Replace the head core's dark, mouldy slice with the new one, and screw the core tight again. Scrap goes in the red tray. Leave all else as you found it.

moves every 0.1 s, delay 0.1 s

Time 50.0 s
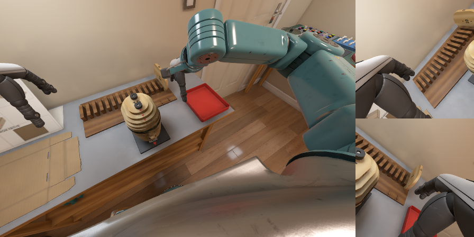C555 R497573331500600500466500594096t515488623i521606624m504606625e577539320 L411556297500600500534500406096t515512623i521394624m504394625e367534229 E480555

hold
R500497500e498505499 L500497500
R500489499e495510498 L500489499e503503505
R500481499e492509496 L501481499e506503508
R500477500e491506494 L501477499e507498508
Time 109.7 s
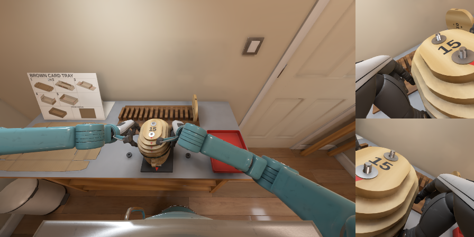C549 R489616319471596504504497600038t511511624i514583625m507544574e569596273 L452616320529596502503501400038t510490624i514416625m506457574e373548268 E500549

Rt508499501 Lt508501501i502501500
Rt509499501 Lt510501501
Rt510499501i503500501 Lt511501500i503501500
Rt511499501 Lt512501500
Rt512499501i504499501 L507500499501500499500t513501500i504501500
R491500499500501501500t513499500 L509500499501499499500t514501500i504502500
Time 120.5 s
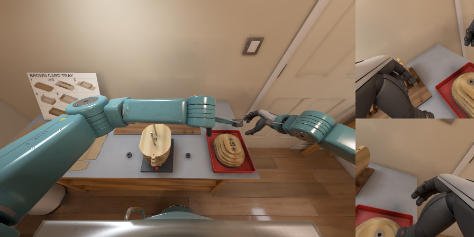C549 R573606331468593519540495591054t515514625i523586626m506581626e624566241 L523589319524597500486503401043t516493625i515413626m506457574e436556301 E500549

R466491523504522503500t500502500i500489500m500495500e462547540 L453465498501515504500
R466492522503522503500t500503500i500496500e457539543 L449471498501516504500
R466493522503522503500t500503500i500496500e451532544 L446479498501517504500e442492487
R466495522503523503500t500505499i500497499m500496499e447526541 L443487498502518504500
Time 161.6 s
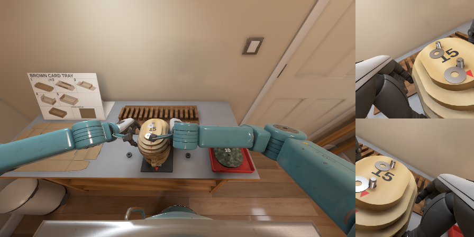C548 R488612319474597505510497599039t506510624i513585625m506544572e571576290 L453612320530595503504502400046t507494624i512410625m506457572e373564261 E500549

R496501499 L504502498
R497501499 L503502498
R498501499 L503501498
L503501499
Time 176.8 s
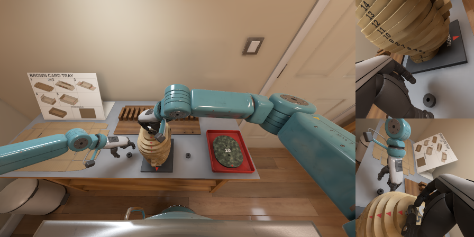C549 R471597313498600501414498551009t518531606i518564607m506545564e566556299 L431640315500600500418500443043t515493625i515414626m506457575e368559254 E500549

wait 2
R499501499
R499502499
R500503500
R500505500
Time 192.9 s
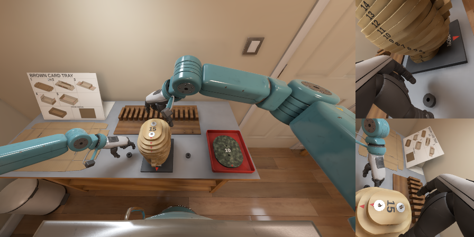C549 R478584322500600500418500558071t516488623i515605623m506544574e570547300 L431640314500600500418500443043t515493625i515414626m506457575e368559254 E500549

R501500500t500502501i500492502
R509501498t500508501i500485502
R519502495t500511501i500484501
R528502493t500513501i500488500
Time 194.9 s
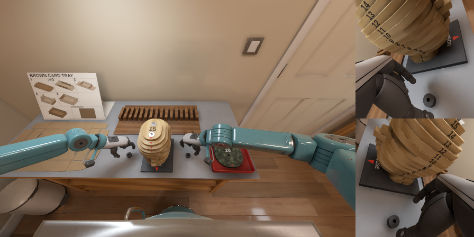C549 R510638314500600500419500558039t515510625i515583625m506544574e598575278 L431640314500600500418500443043t515493625i515414626m506457575e368559254 E500549

R500506500
hold
R500500500
Rt500501500i500498500 L500501501t500498500i500501500
R500506500t500507500i500492500 L500506501t500493500i500507500
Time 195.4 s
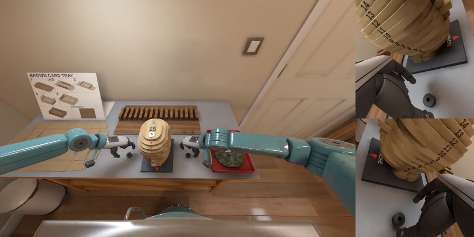C549 R510640314500600500419500558039t515510625i515583625m506544574e597575277 L431640315500600500418500443043t515493625i515414626m506457575e368559254 E500549

R500513500t500511500i500488500 L501513501t500489500i500511500
R500518499t500510500i500495500 L501517501t500490500i500511500
R500518499t500503500i500495500 L500518501t500491500i500505500
R499516500t500503500 L500516501t500498500i500505500
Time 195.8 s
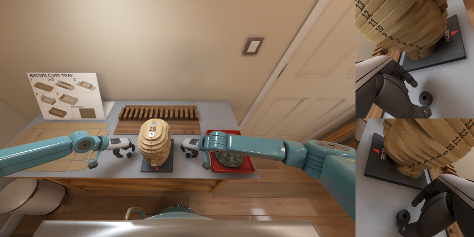C549 R510647314500600500418500558024t515520625i515574626m506544574e596578276 L431647315500600500418500443025t515481625i515425626m506457575e370563256 E500549

R500512500t500505499i500492499m500500499 L500513500t500497500
R500507500t500501500i500499500m499500500 L500507500t501495499i501508499m500500499
Rt500501500m500500501 Lt500498500i500501500m499500500
Rt500499500m500500501 Li500499500
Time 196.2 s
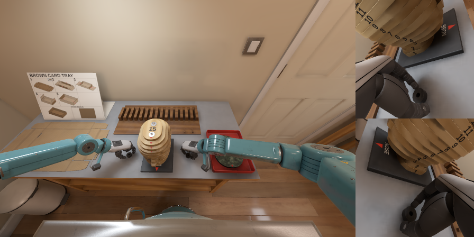C549 R510650314500600500419500558020t515522624i515571626m506543575e595580275 L431650315500600500418500443019t515477624i515430625m506457574e371564256 E500549

hold
Rt500502500i500497500 Lt500498500i500503500
Rt500505500i500495500 Lt500494500i500505500m501500500
Ri500494500 Li500506500
Rt500505500i500494500 Lt500494500i500506500
Rt500504500 Lt500496499i500504499
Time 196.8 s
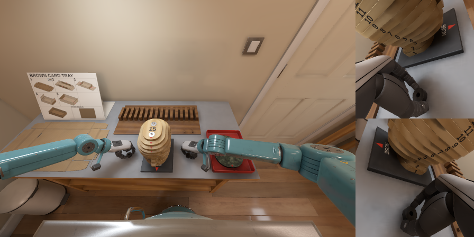C549 R510650314500600500419500558014t515526624i516566626m506543575e595580275 L431650315500600500418500443013t515473625i516434626m507457574e371564256 E500549

Rt500502499i500497499m500500499 Lt501491497i501509497m500500497
Rt500508498i501491497m500500497 Lt501485495i502514495
Rt501514496i502486495 Lt501484495i502515495m500500497
Rt501515496i502485495m500500497 Lt501485496m500500497
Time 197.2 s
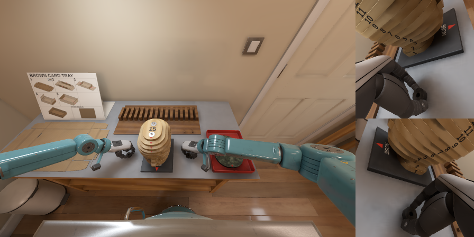C549 R510650314500600500419500558012t515527624i516564625m506544573e595580275 L431650315500600500418500443010t516471624i516436625m507456572e371564256 E500549

Rt501516496m500500497 Lm500500497
Rm500500497 Lm500500497
Rm500500497 Lm500500497
Rm500500497
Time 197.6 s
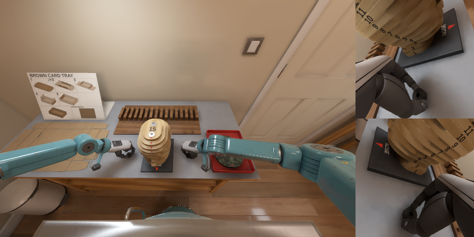C549 R510650314500600500419500558011t516528624i515563625m506544569e595580275 L431650315500600500418500443010t516471624i515436625m507456568e371564256 E500549

R500499500 L500499500m500500497
R500491500m500500497 L500490500
R500482500 L500478500m500500497
R500473500m500500497 L500466500500499500500
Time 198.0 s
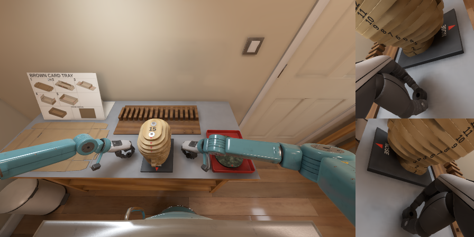C549 R510648314500600500419500558011t516528624i515563625m506544566e596579276 L431647315500600500418500443010t516471624i515436625m507456565e370562255 E500549

R501467500 L500459500500498500500
R504462500500498500500e510478508 L500452500500495500500t500485496m500499499
R507458501500496500500m500501499 L501447500500491500500
R509456500500495500500 L500444500500489500500
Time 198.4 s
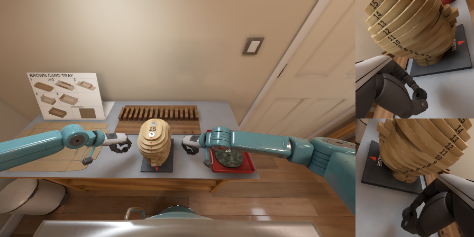C549 R511633314500600501418499557011t516528624i515563625m506544563e601570278 L431629315500600500421500439011t515471624i515436625m507456563e366554251 E500549

R511455500499494500500 L500443500499488500500
R512455500499494500500 L501443500499487500500
R513455500500494499500 L502443501500486500500e496481495
R513456500500494500500 L509445503500483500500
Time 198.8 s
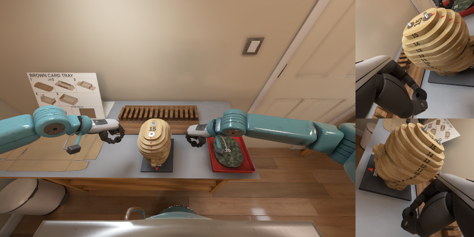C549 R516614313500600500413500549011t516528624i515563625m506545563e607558279 L431605315500600500434500425011t515471624i515436625m507455563e363546247 E500549

R513455500500494500500 L518449505500479500500
R512457500499494500500 L532462509499475500500
R511459501499494500500 L544474513499472500500
R510464501500495500500 L551487515500472500500e541510570
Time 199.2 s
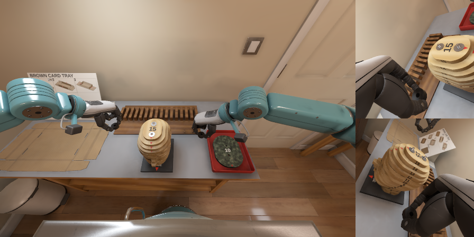C549 R521596314500600500409500542011t516528624i515563625m506545563e611549277 L441586318500600499461499408011t515471624i515436625m507455563e370546264 E500549

R510469501500496500500 L551497515501474500500e551509567
R507475500500496500500e504486498 L546502513501477500500e551508555
R505481500499497500500 L540503511500480500500
R503489500 L529507508500485500500
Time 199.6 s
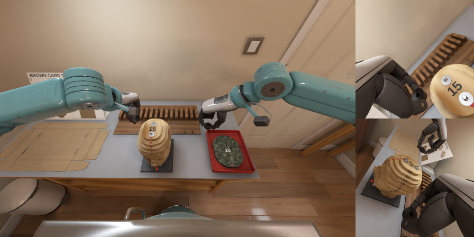C549 R525584313500600500407500536011t516528624i515563625m506545563e612544276 L459584323500600500492500400011t515471624i515436625m507455563e386549283 E500549

L518512505500491500500
R500499500 L509509502500496500500
hold
hold
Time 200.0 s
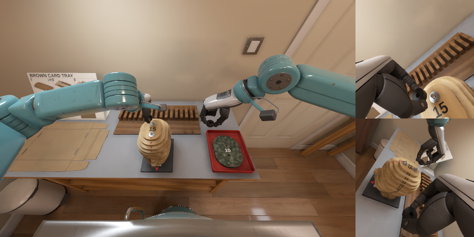C549 R526581313500600500406500535011t516528624i515563625m506545563e613543276 L468587325500600500508500400011t515471624i515436625m507455563e398552291 E500549

hold
L500501500
L502502500
L504503501
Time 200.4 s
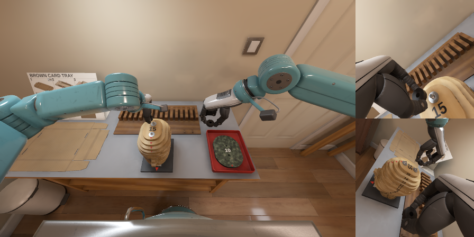C549 R525581313500600500406500535011t516528624i515563625m506545563e613543276 L469588325500600500507500400011t515471624i515436625m507455563e398552292 E500549

L505503501
L506503501
L505503501
L503504500
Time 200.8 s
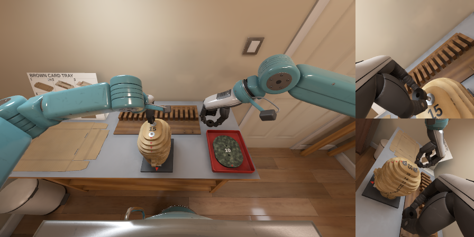C549 R525581313500600500406500535011t516528624i515563625m506545563e613543276 L471589326500600500507500400011t515471624i515436625m507455563e400553292 E500549

Rt500516495 L501505500
L500506500
L499506500
L499505500
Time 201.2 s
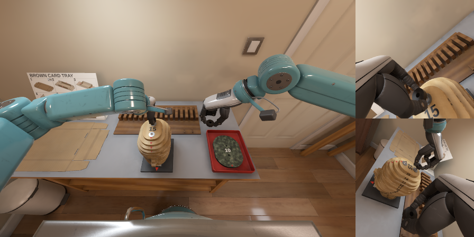C549 R525581313500600500406500535011t515528624i515564625m506545563e613543276 L471592326500600500507500400011t515471624i515436625m507455563e400554292 E500549

L500505500
L500505500
L500504500
L500502500
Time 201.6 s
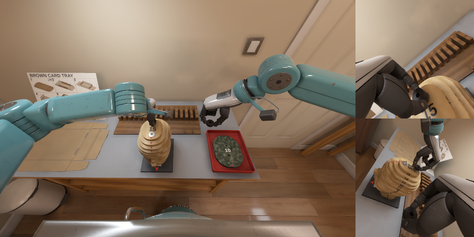C549 R525581313500600500406500535011t515528624i515564625m506545563e613543276 L471593326500600500507500400011t515471624i515436625m507455563e400555292 E500549

hold
hold
L500500500500519500500
L500500500500539500500e468491482
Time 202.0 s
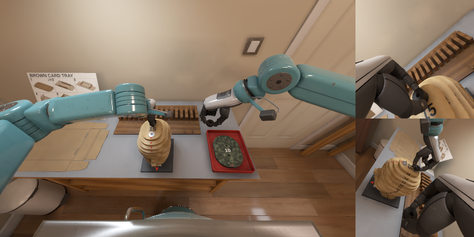C549 R525581313500600500406500535011t515528624i515564625m506545563e613543276 L471594326500600500505500400011t515471624i515436625m507455563e400555292 E500549

L499500499500548499500
L500500499500549499500
L500500500500549500500
L500500500500549500500
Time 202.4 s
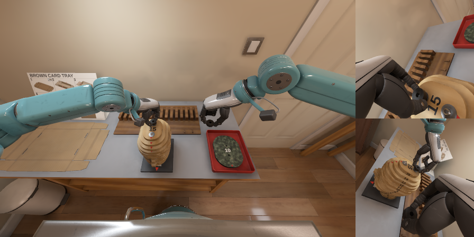C549 R525581313500600500406500535011t515528624i515564625m506545563e613543276 L471594326499600500433499425010t515471624i515435625m507455563e386551283 E500549

L500500500499549499500
L500500500499549499500
L500500500500549499500
L500500500500549500500
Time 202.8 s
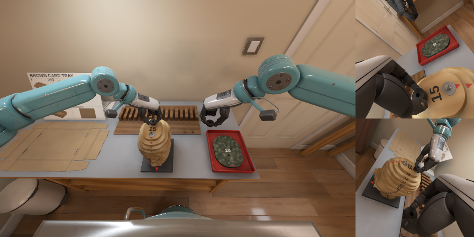C549 R525581313500600500406500535011t515528624i515564625m506545563e613543276 L471594326500600499401500486010t515471624i515435625m507455563e388551285 E500549

L501500500500549500500
L501500500500546500500
L501498500501530499500
R500500500 L501496499501512500500
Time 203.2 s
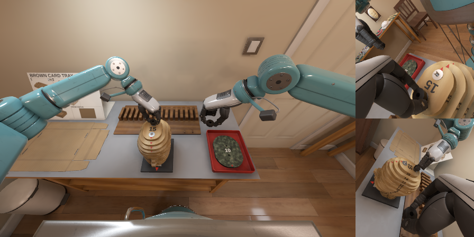C549 R525581313500600500406500535011t515528624i515564625m506545563e613543276 L471594326501600499411501545011t516471624i515436625m507455563e400553292 E500549

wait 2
L501497500
hold
L500500499
hold
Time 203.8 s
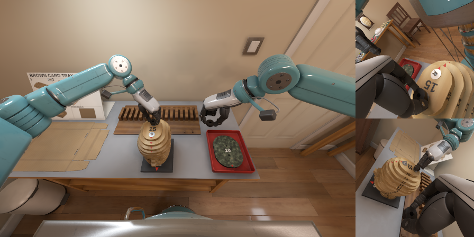C549 R525581313500600500406500535011t515528624i515564625m506545563e613543276 L471594326500600500411500546011t516471624i515436625m507455563e400553292 E500549

hold
hold
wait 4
Lt499486496i502513496
L500500500t499493498i501506498
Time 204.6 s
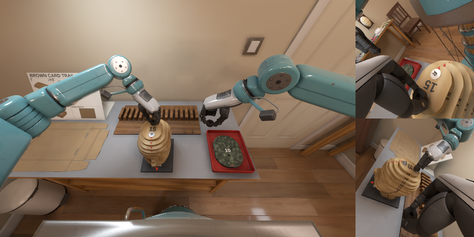C549 R525581313500600500406500535011t515528624i515564625m506545563e613543276 L471594326500600500411500546011t516471624i515436625m507455563e400553292 E500549

Lt501500500i500499500
Lt500501500
Lt500502500i500499500
Lt500502500i500498500
hold
Li500499500
Lt500501500m500501504
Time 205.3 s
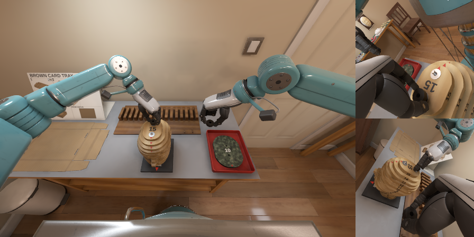C549 R525581313500600500406500535011t515528624i515564625m506545563e613543276 L471594326500600500411500546016t515474624i515432625m507455563e400553292 E500549

L504500506m500502507
L508500516i500499500m499501508
L504500519m499500503
L493500515m500500502
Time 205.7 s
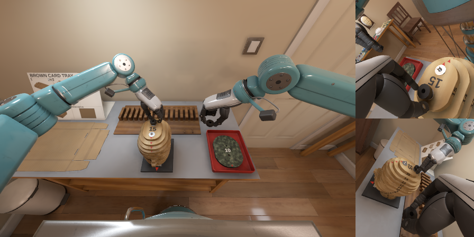C549 R525581313500600500406500535011t515528624i515564625m506545563e613543276 L473594331500600500411500546016t515475624i515431625m506457570e404552295 E500549

L483499496m500500502
L477499471
L490500462m500500502
L509502467i502510499m500500502
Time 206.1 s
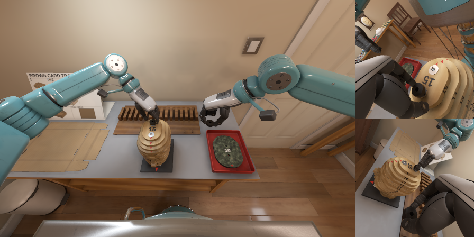C549 R525581313500600500406500535011t515528624i515564625m506545563e613543276 L467594323500600501411500546018t515475624i514427625m506457572e395553289 E500549

L526501495i501506500e515499509
L531501527i500502500m500499502e535495521
L513500538m500499501
L490500531t492494499i500499500
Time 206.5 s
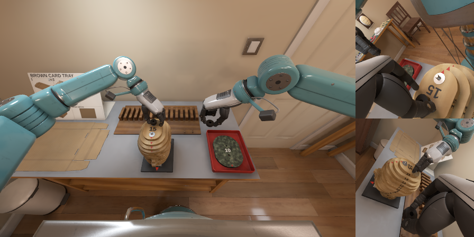C549 R525582313500600500406500535011t515528624i515564625m506545563e613543276 L475594329500600500411500546022t519481625i515432625m506457574e405552295 E500549

L474500504t494493499
L470499474t498498500
L487500463
L510502468i502510499
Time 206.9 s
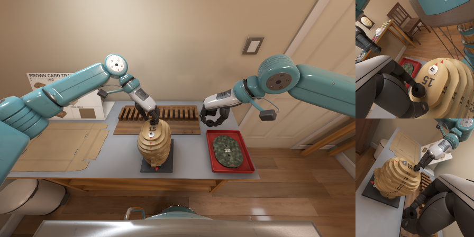C549 R525581314500600500406500535011t515528624i515564625m506545563e613543276 L466594323500600501411500546018t515475624i515427626m506456574e396554290 E500549

L527500496e515499509
L531500526i500501500e535495521
L513500537
L490500532t492494499
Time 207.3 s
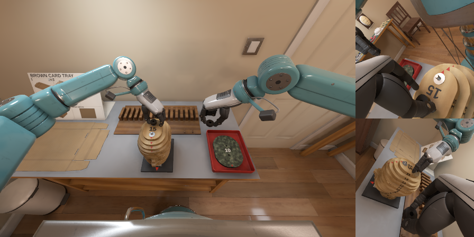C549 R525581314500600500406500535011t515528624i515564625m506545563e613543276 L475594329500600500411500546022t519481625i515431625m506456574e405553295 E500549

L474501505t494493498
L470500473t498498499
L487500462
L510501469i502509499
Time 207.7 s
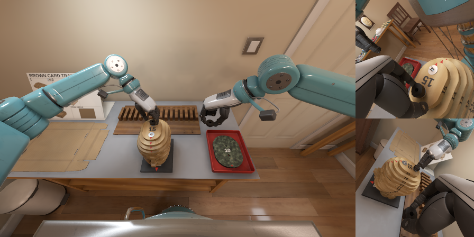C549 R525581314500600500406500535011t515528624i515564625m506545563e613543276 L467594323500600501411500546018t514475624i515428626m506456574e396554290 E500549

L527500496i501505499e515499510
L530501526t501500501i500501500e534495520
L512500537
L490500532t492494500
